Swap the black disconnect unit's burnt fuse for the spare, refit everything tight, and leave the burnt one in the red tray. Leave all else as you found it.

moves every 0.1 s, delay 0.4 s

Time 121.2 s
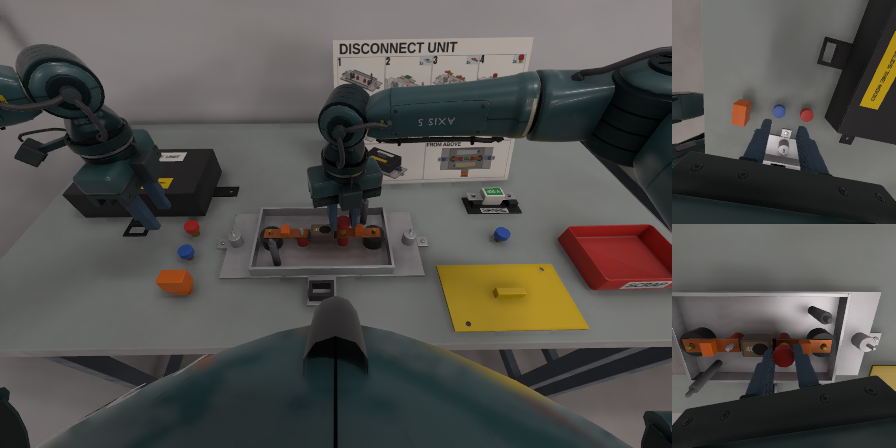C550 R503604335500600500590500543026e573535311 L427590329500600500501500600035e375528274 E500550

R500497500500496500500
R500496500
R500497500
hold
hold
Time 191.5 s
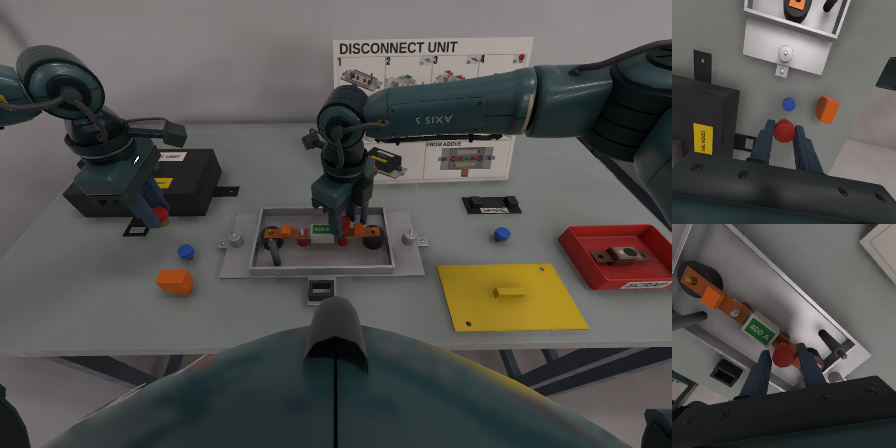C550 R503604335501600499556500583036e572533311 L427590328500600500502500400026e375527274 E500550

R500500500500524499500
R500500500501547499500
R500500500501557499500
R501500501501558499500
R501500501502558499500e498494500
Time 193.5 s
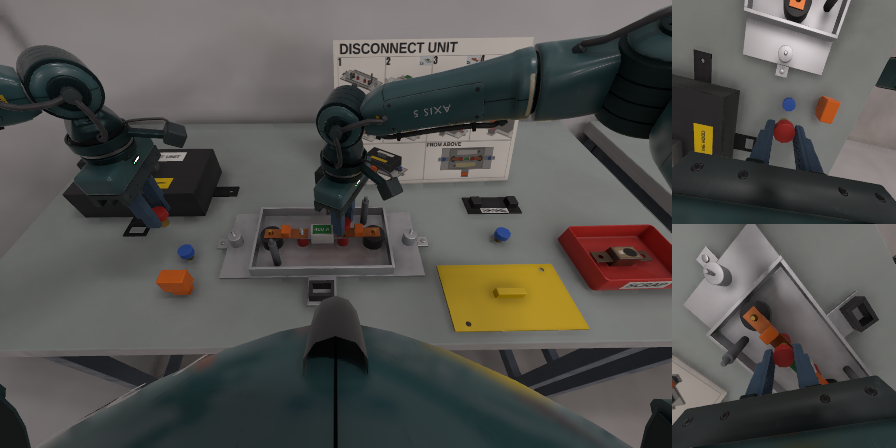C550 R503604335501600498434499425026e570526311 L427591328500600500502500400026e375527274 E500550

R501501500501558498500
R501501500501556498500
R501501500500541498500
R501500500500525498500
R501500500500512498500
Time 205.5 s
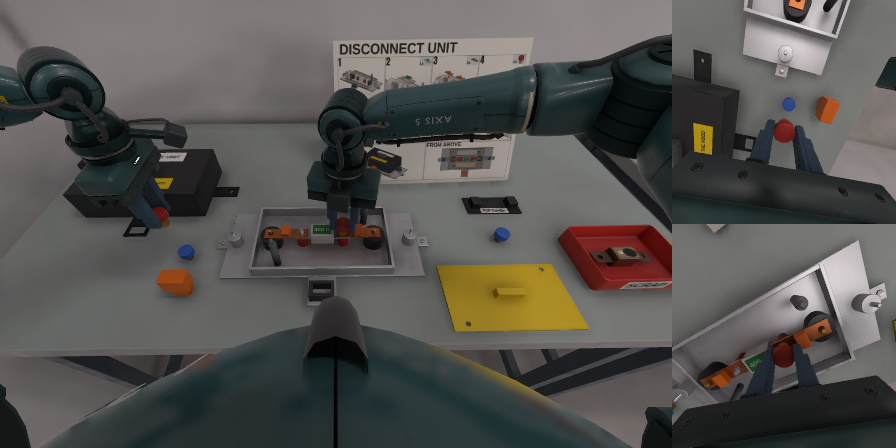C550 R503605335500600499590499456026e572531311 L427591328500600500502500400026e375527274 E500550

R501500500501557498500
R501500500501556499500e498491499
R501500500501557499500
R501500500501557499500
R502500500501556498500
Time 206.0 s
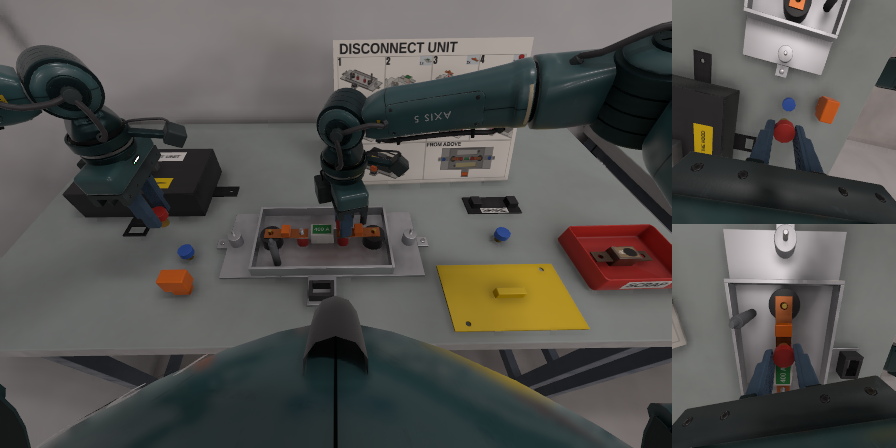C550 R503605335501600499513499401026e571529311 L427590328500600500502500400026e375527274 E500550

R502500500501557498500
R501500500502557498500
R501500500502556497500e493489499
R501500500501557497500
R501500500501557498500
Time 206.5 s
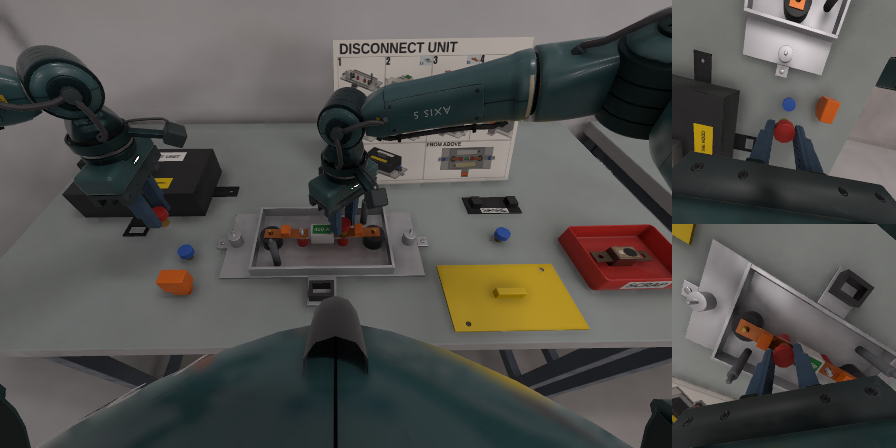C550 R503605335500600498413499450026e570526311 L427591328500600500502500400026e375527274 E500550

R501500500501557498500
R501500500500555498500
R501500500500542498500
R501500500500526499500
R500500499500513500500
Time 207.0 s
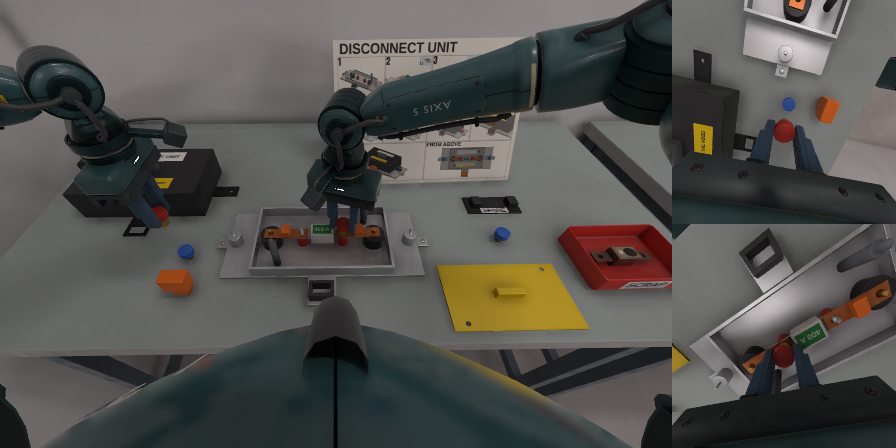C550 R503605335500600499409500542026e568522311 L427591328500600500502500400026e375527274 E500550

R500500499500505500500
hold
hold
R500500500500501500512
hold
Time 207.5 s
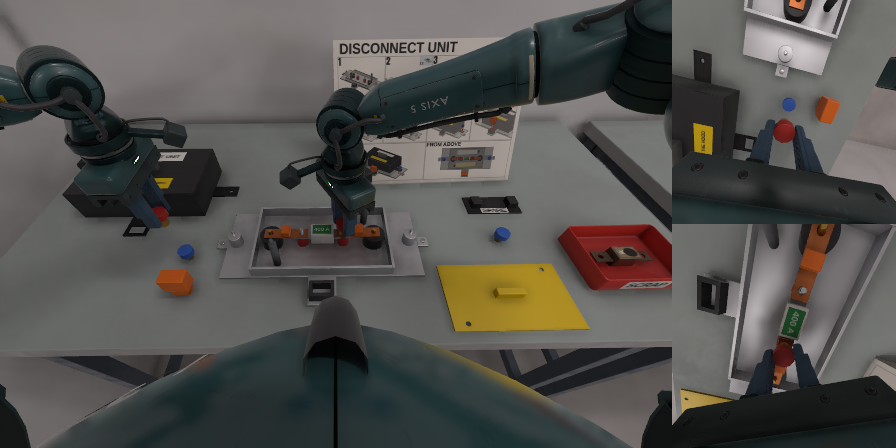C550 R503605335501600499452501588026e567520310 L427591328500600500502500400026e375527274 E500550

hold
R500500500
R500495500 L506499501
R501485499500499500500 L516499502
R508481497500491500494 L529498503500500501500
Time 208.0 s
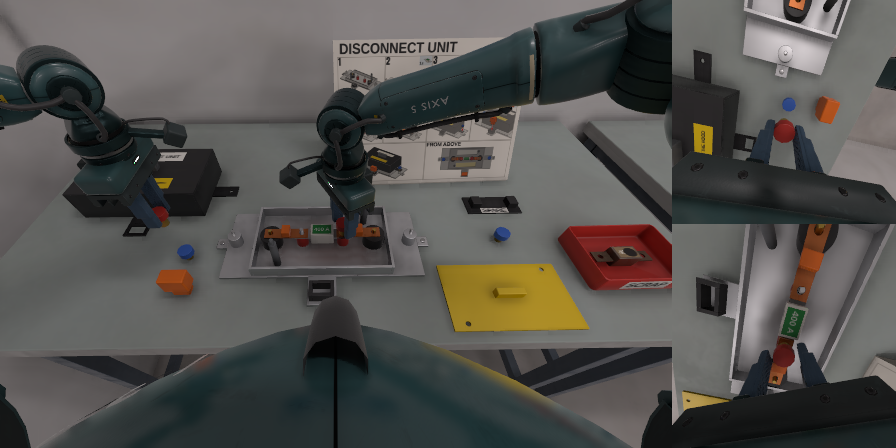C550 R503605335501600499453501588038e567520310 L427590328500600500502500400026e375527274 E500550

R520486492499479500500 L543498504
R533492488499467500500e533492490 L554500505
R542495484499457501500 L558503507
R547496482499450501500 L559507507500500500500
R549499481499448501500 L559511506e545497536
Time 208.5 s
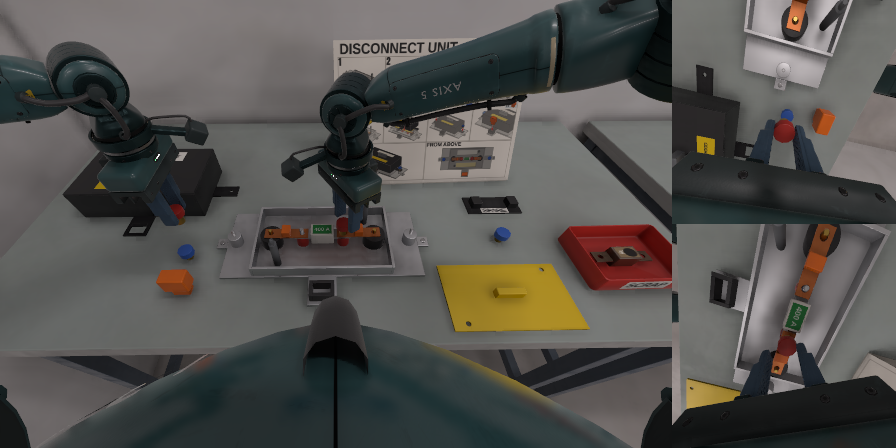C550 R506599334501600500445501583032e569517309 L436590329500600500502500400026e378525279 E500550

R548502481500449500500 L555513506
R549504480500448500500 L551515505501500500500
R548506481499448500500 L541514504
R549509481499448500500e540511465 L528510503
R548511481499448500500e540511460 L516506502
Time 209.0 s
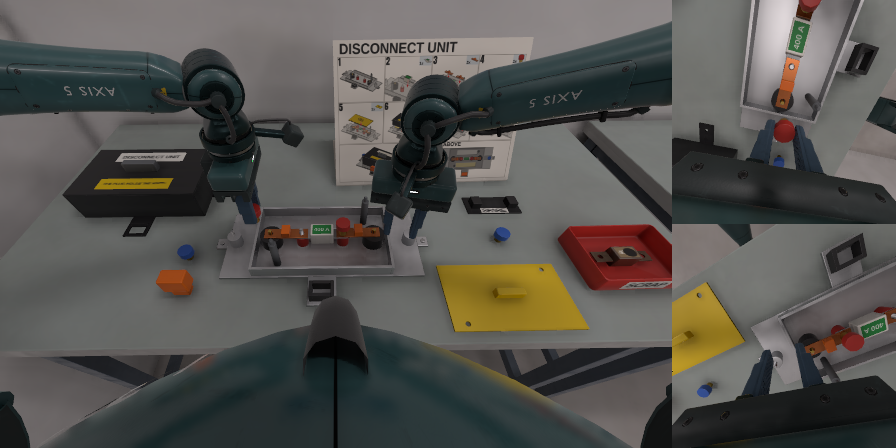C550 R533598324501600500400501502032e598517298 L470595332499600499502499400026e404523302 E500550

R547513481499448501500
R546514482500450500500e535525454
R542514483500455500500
R534513486500463500500
R522509491500475500500e511514474
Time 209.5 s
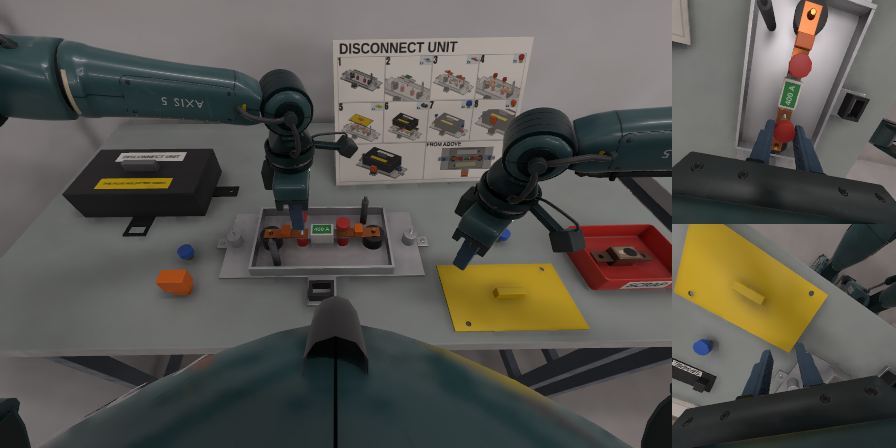C550 R557602314500600500435500424032e617522282 L484599334499600500502500400026e416525308 E500550

R513505495500485499500e506511485
hold
hold
hold
hold
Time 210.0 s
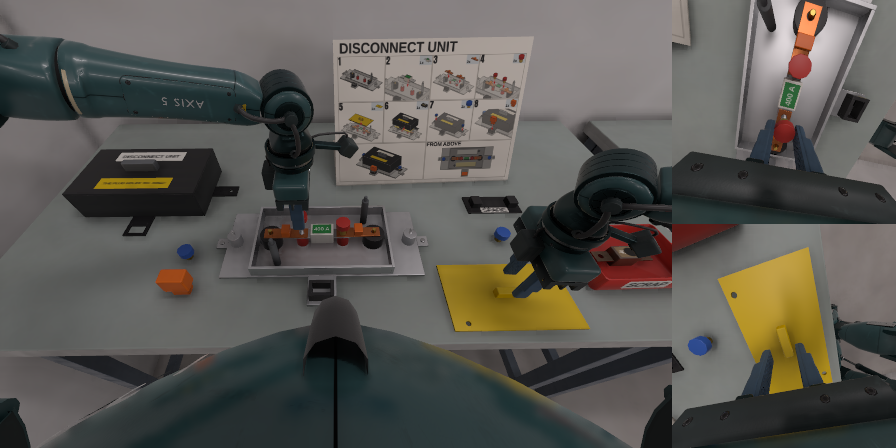C550 R575608306500600500499500400032e630533258 L484599334499600500502500400026e416525308 E500550

hold
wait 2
R500507500 L500504500500498500500
R500514499500499500500 L499507500500496500500
R500516499 L499509501
R500513500 L500509500
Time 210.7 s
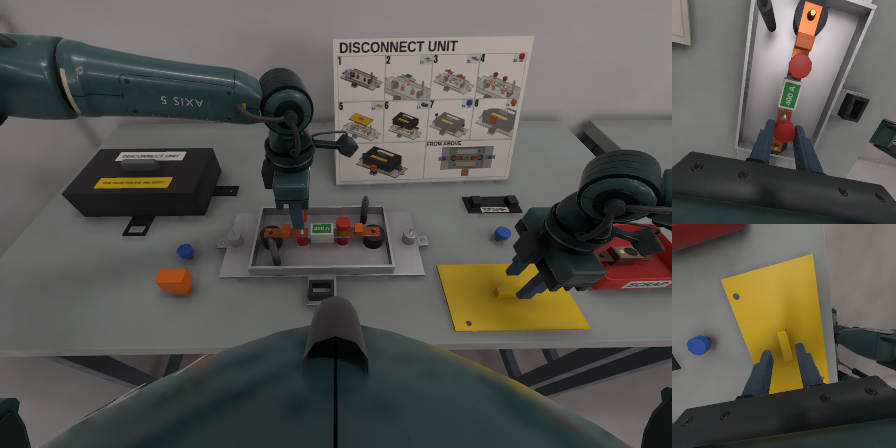C550 R576608306500600500499500400032e630534259 L484599334499600500502500400026e416525308 E500550

R500509500 L500507500
R500505500 L500505500
R500502500 L500503500500499500500
R500501500
hold
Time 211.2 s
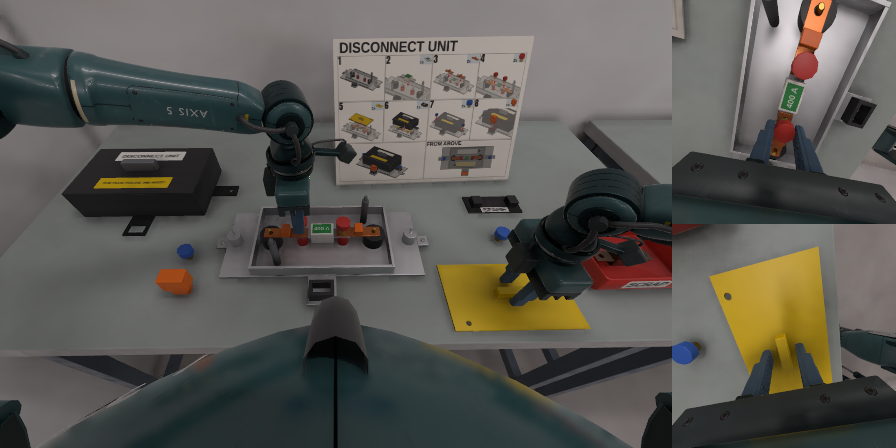C550 R576615306500600500500500400032e630535260 L484603334499600500505500400026e416527309 E500550

R500500500500500500468
hold
hold
hold
hold
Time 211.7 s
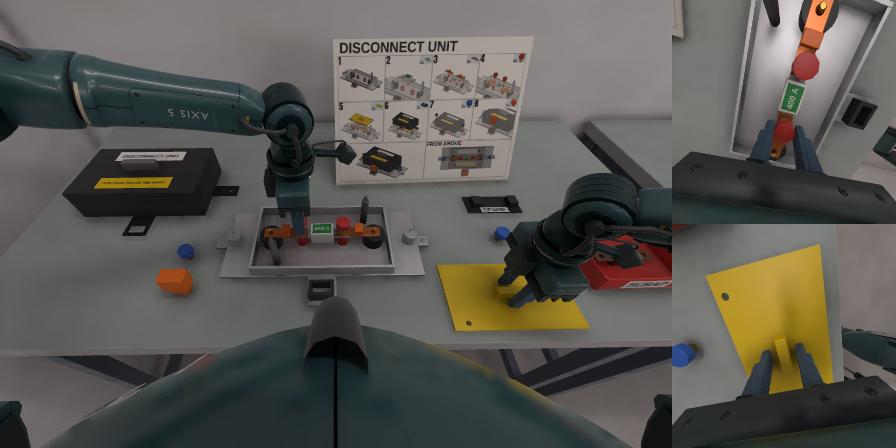C550 R576616306501600500500500400031e630535261 L484603334499600500506500400026e416527309 E500550

hold
R500499501
R500494500
R500488500
R500487500
R500489501
R500494501
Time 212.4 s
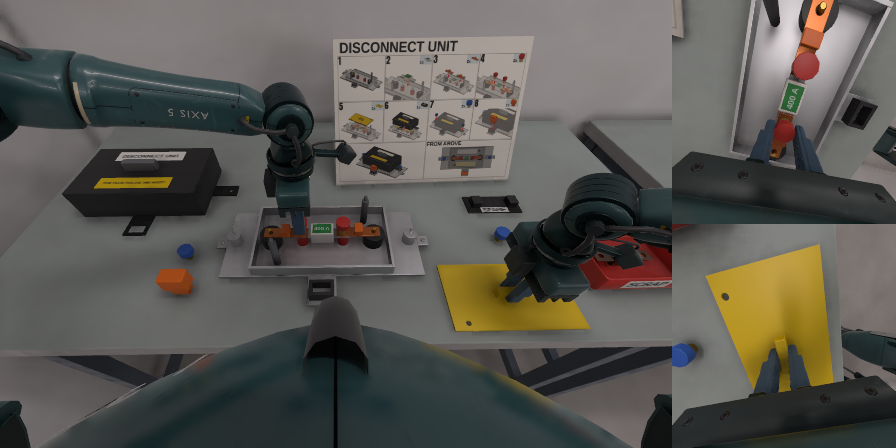C550 R576616306501600500500500400013e630535261 L484603334499600500506500400026e416527309 E500550

hold
R500499500
hold
L500503500500504500500
R500499500 L500503500499525500500
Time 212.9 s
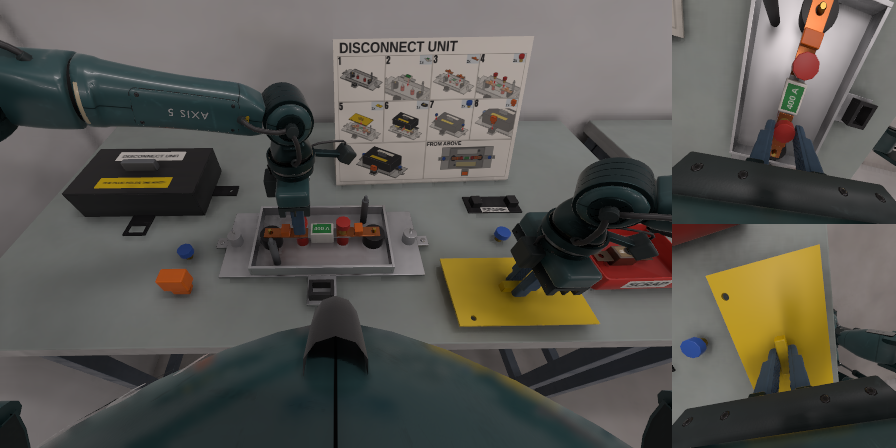C550 R576610306501600500500500400013e630534259 L484603334499600500506500400026e416527309 E500550

R500497501 L500503500499547500500e502500501
L500503500499557500500
L500503500498559501500
L500503499498559501500
R500500500 L500502499498560501500
L500502499498559501500
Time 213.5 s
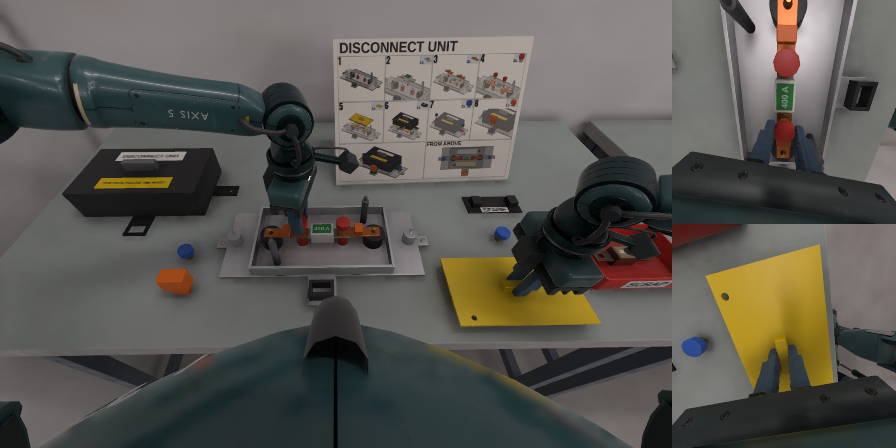C550 R576610306500600500500500400013e630534259 L484603334499600500470500405026e416528309 E500550

L499502499498559501500
L499502499498559501500
L499502499498560501500
L499502499498560501500e502502501
L499502499498559501500
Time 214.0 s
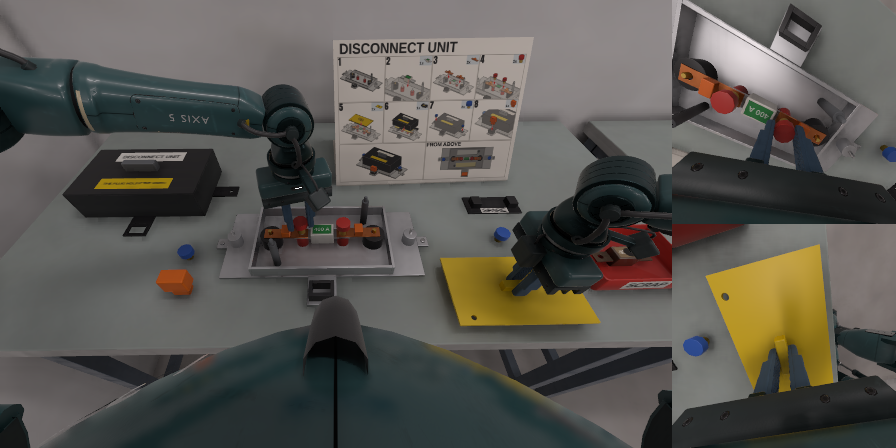C550 R576610306501600500500500400013e630534259 L484604334499600500400499495026e415531309 E500550

L499502499498560501500
L499502499498559501500
L498502499498559500500e500501500
L498502499498559500500
L498502500498559501500
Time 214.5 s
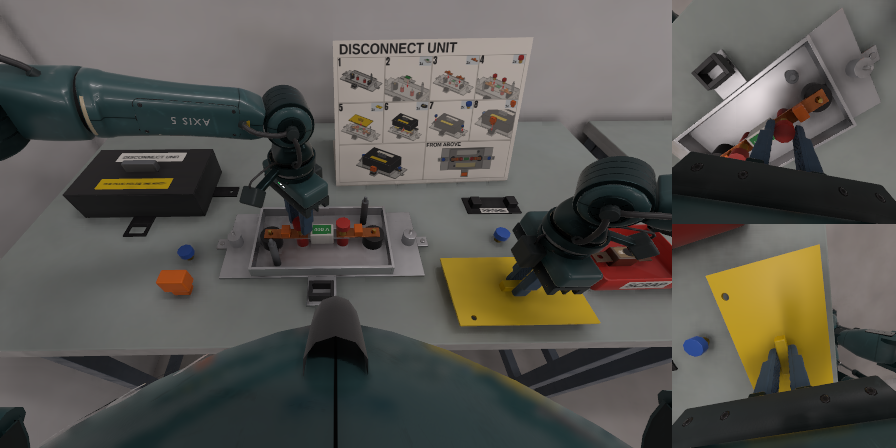C550 R576610306500600500500500400013e630534259 L484604334499600500452500588026e415532309 E500550

L498502500498558501500
L498502500497560501500
L498501500497559501500
L499501500498559501500e503499501
L499501500499556501500
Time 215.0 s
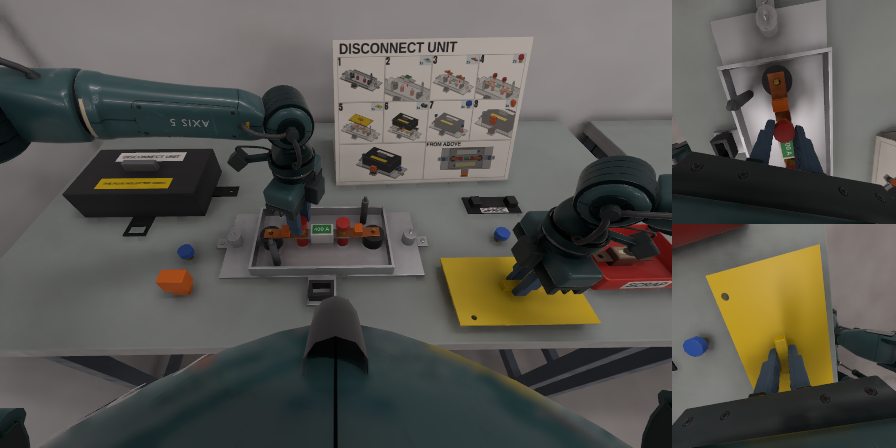C550 R576610306500600500500500400013e630534259 L484604334499600501547500588026e415533309 E500550

L499501500499542501500
L499501501499525501500
L499501501499512501500
hold
hold
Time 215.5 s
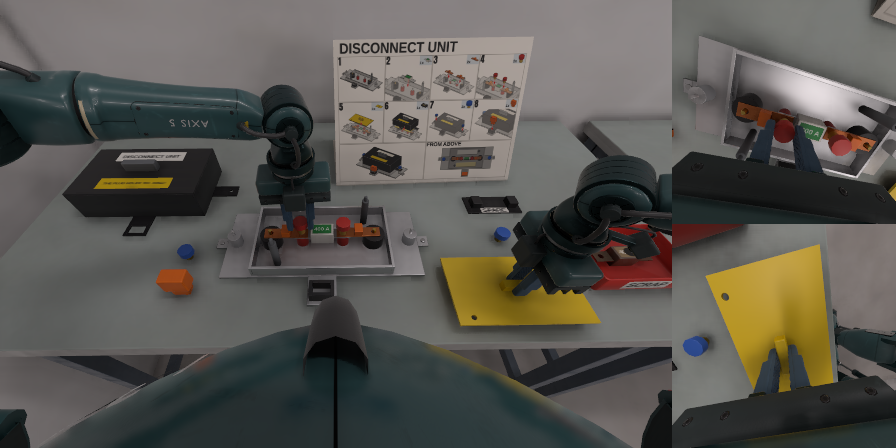C550 R576610306501600500500500400013e630534259 L484604334500600500600500497026e415533309 E500550

L499501500500499501510
hold
hold
hold
L500500500500496500500
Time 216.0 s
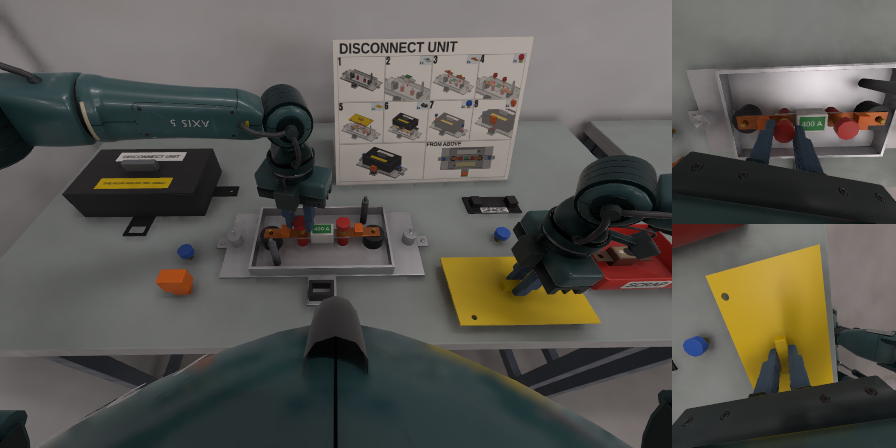C550 R576610306500600500500500400013e630534259 L484604334499600499597500474028e415534309 E500550

L500500501501476500500
L500500500501453500500
L500500500501444500500
L500500500501441501500e501495500
L500500500501441501500
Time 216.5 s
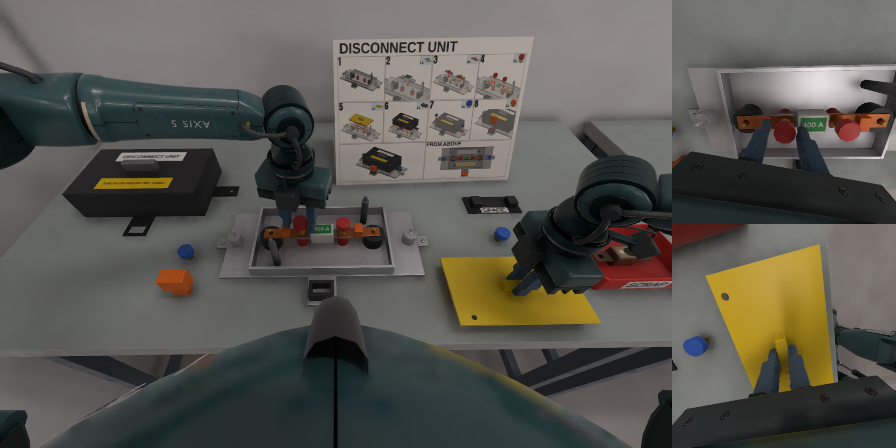C550 R576610306500600500500500400013e630534259 L484604334499600499598501482036e415534309 E500550

L501499500501442500500
L500500499501441500500
L500501500501441500500
L500501500502441500500
L500500500502441500500e501495500
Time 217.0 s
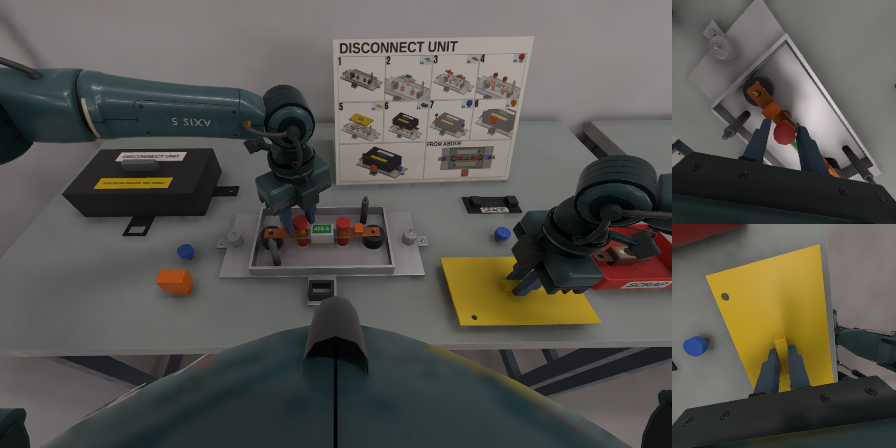C550 R576609306501600500500500400013e630534259 L484604334498600499572502570036e415532309 E500550

L500499500501442500500
L500500500501442500500
L500500500501441500500
L500500500501442500500
L500499500501441500500e501496500
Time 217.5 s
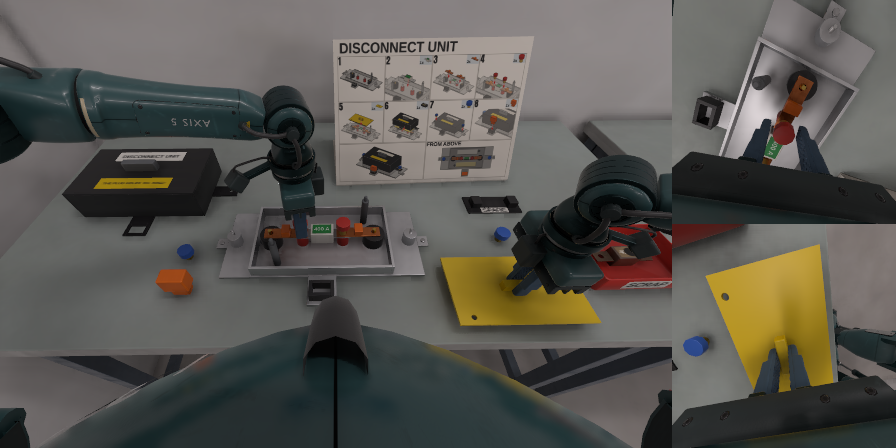C550 R576610306500600500500500400013e630534259 L484604334499600500459500591036e415531309 E500550

L500500500501442501500
L500500500501442501500
L500500500501441500500
L500500500501441500500e502495500
L500500500501441500500
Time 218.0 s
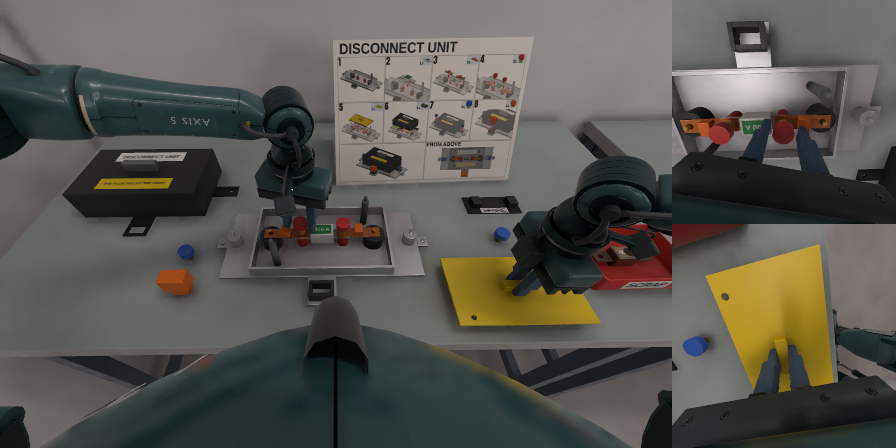C550 R576610306500600500500500400013e630534259 L484604334499600499401499514036e416531309 E500550

L500500500501442500500
L500500500501444500500
L500500500501459501500
L501500500501476501480
L500500500500489500500
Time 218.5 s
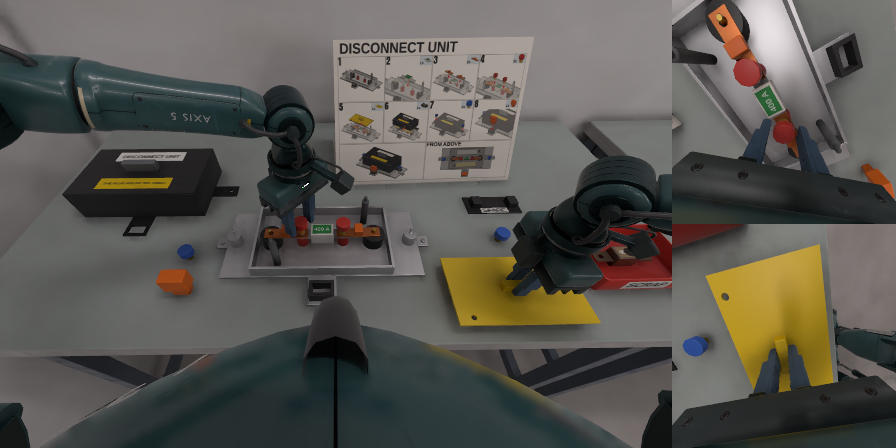C550 R576610306500600500500500400013e630534259 L484604334499600499453499412036e416528309 E500550

hold
hold
L499500500500504500500
L499500500499524500500
L499500500499547500500
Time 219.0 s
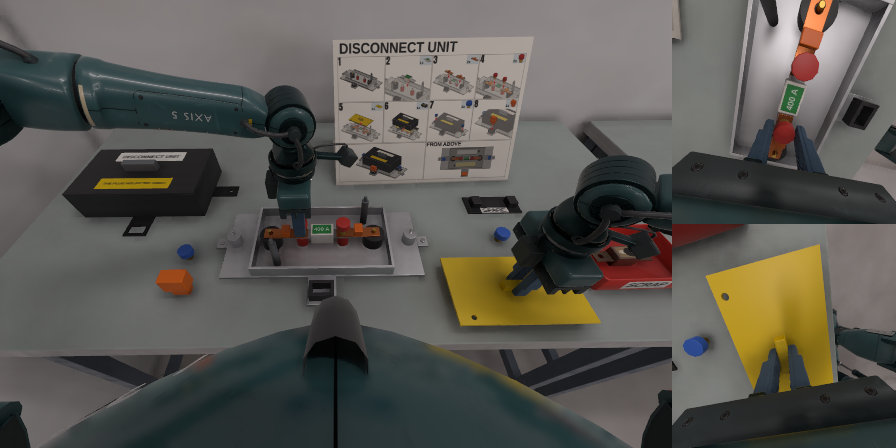C550 R576610306500600500500500400013e630534259 L484604334498600499505500400027e417528309 E500550

L499500500499557500500e499502500
L499500500498558500500
L499500500498559500500
L499500500498559501500
L499500500498559501500e502502501
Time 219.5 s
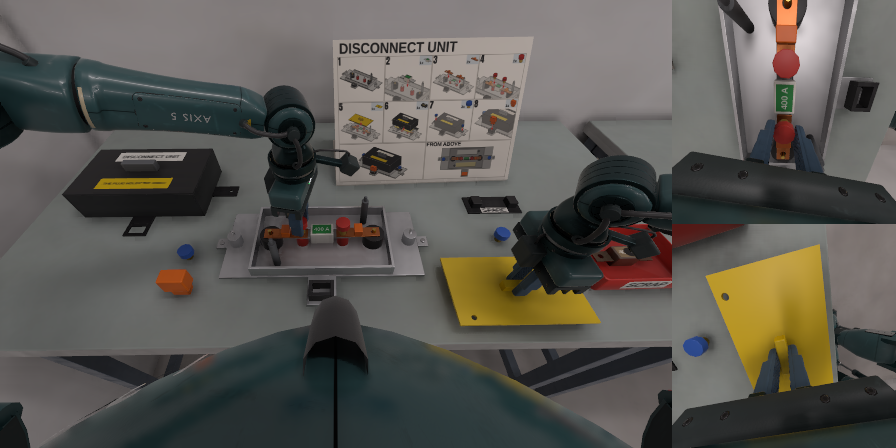C550 R576610306500600500500500400013e630534259 L484604334499600500469499405026e416529309 E500550

L499500500498558501500
L499500500499558501500
L499500500499559501500
L500500500499559501500
L500500500499558501500e503499501
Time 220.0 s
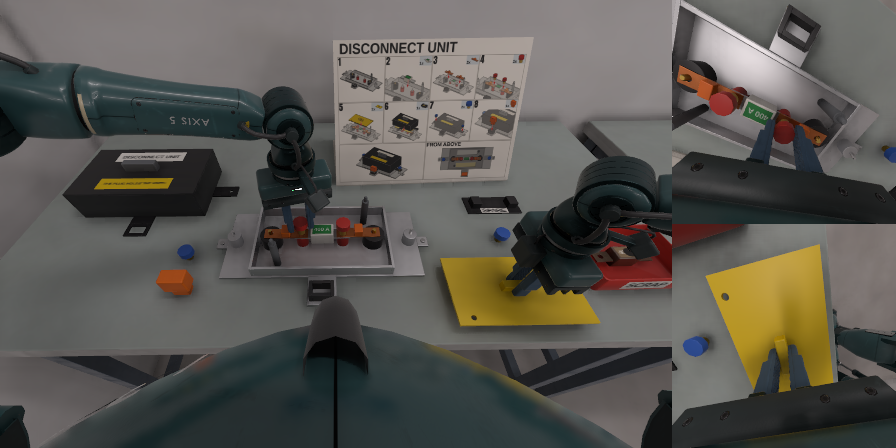C550 R576610306500600500500500400013e630534259 L484604334500600500401499485026e415531309 E500550

L500500500499558500500
L500500500499558500500
L500500500498559500500
L500500500498560500500
L500500500498559500500
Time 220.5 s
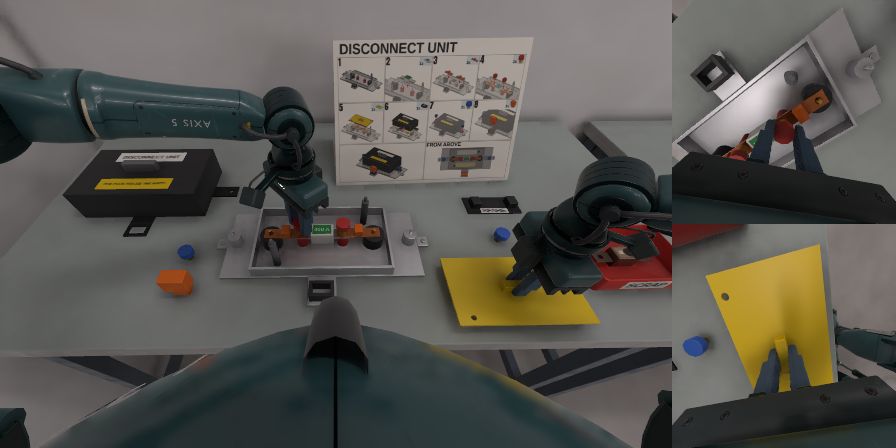C550 R576610306501600500500500400013e630534259 L484604334499600500443500582026e416532309 E500550

L500500499498558501500e500500500
L500500499497558501500
L500500499497559501500
L499500499498559501500
L499500499498557501500e503498501
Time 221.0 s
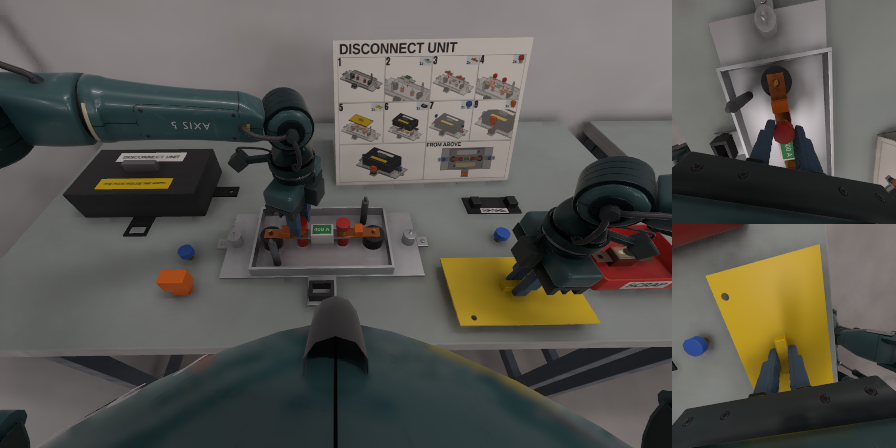C550 R576610306500600500500500400013e630534259 L484604334499600501548500588026e415534309 E500550

L499500499498541501500
L499500499499525501500
L499500500500512501500
hold
hold
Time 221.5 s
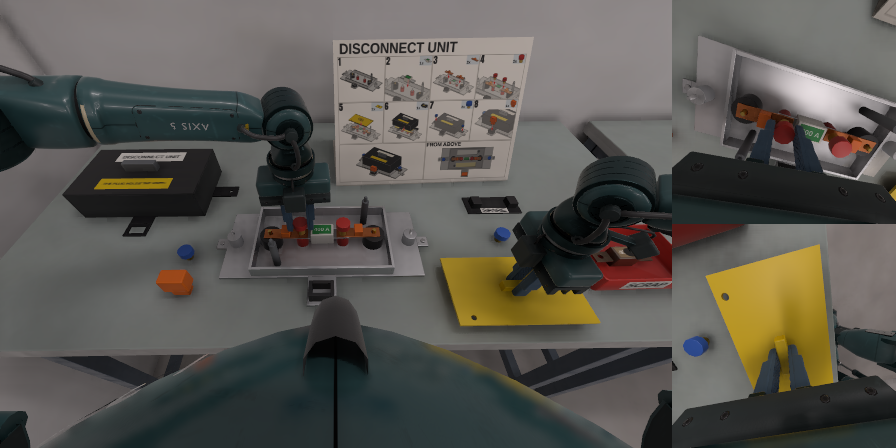C550 R576610306500600500500500400013e630534259 L484604334500600500600500497026e415534309 E500550

L499500499500500501510
hold
hold
L500500500500499501500
L501500501500495501500
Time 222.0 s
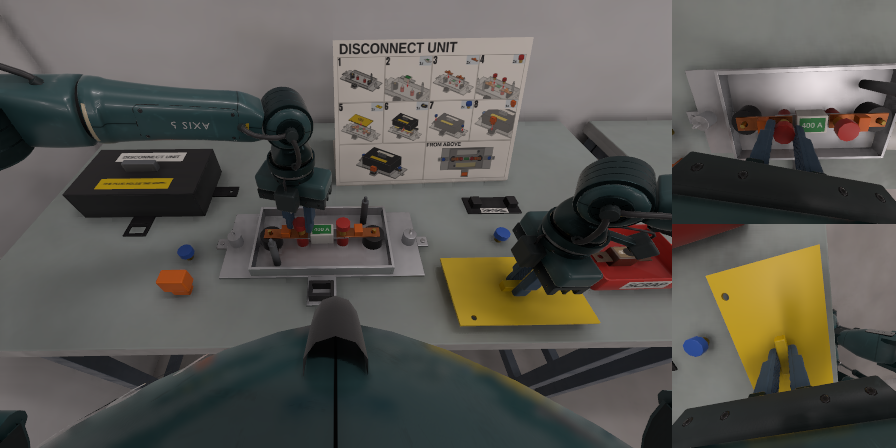C550 R576610306500600500500500400013e630534259 L484604334500600500597500474026e415534309 E500550

L501500501500475500500
L500500500501454500500
L500500500501444500500
L500500500501442500500
L500500500501441500500e501495500
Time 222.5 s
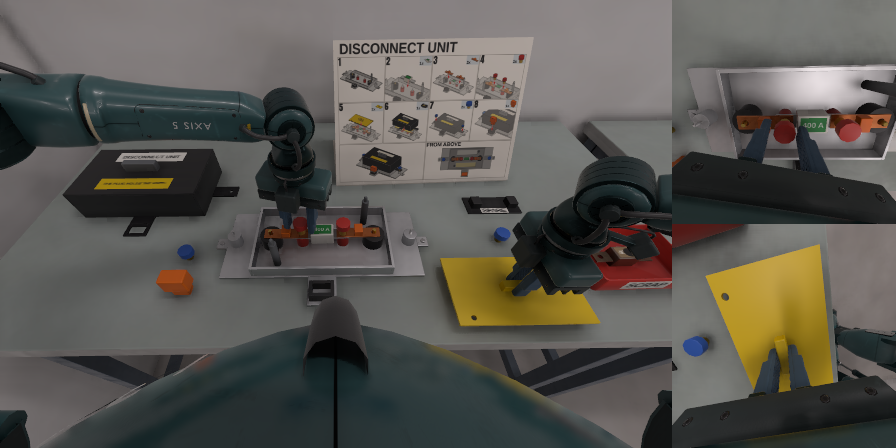C550 R576610306500600500500500400013e630534259 L484604334498600499597502477036e415534309 E500550

L500500499501440500500
L500499500502441500500
L500500500501442500500
L500500500501442500500
L500500500501442501500
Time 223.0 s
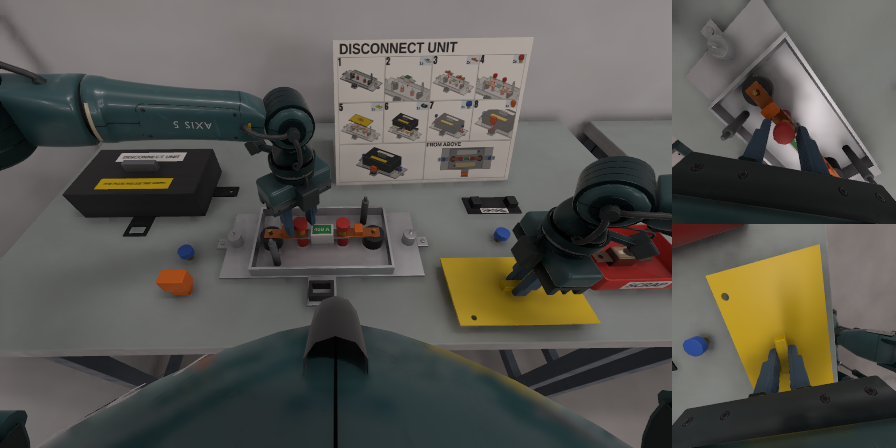C550 R576610306501600500500500400013e630534259 L484604334499600499563502578036e415533309 E500550

L500500500501442501500
L500500500501441500500e501496500
L500500500502441500500
L500500500502441500500
L500500500501441500500
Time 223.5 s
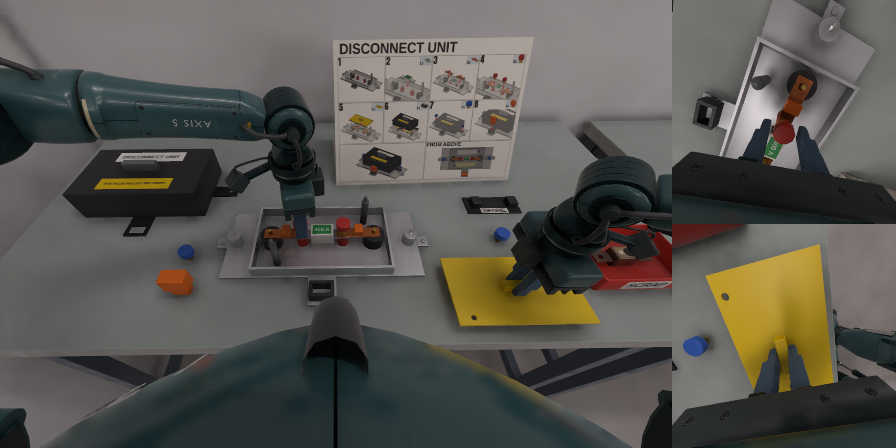C550 R576610306501600500500500400013e630534259 L484604334498600499459500591036e416532309 E500550

L500500500501441500500e501496500
L500500500501442500500
L500500500501441500500
L500500500501442500500
L500500500501442501500e502495500
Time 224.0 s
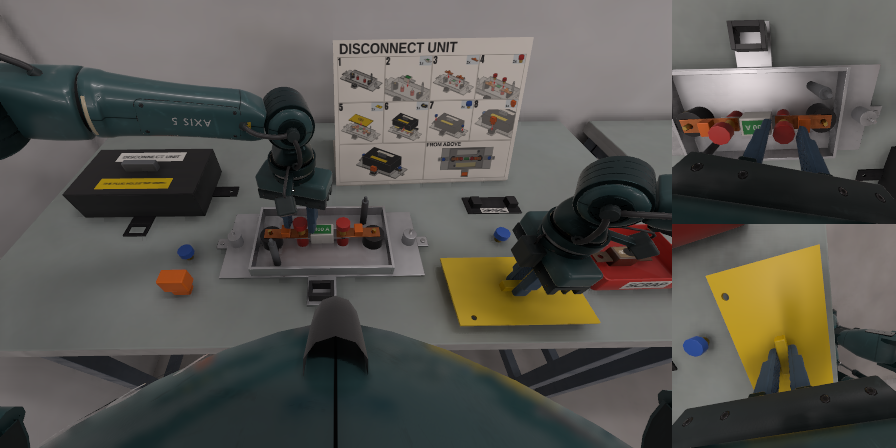C550 R576610306500600500500500400013e630534259 L484604334499600499400499503036e416531309 E500550

L500500499501441501500
L500499500501444500500
L500499500501459500500
L499500500500476500481
L500500500500488500500
